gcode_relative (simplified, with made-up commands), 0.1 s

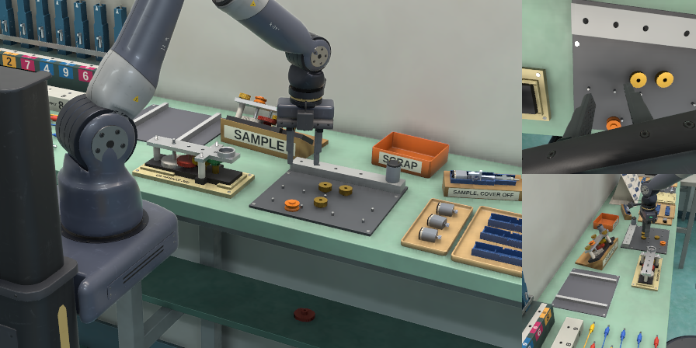R 433 -229 68, 0 0 -100, 39 -92 -1, 41. Base. Camera -1055 -851 782, 82 39 -42, 44 -90 1

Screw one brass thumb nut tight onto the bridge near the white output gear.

G91 G1 X2.5 Y-12.6 Z-7.0 A0.3 B0.1 C7.0 S41.3
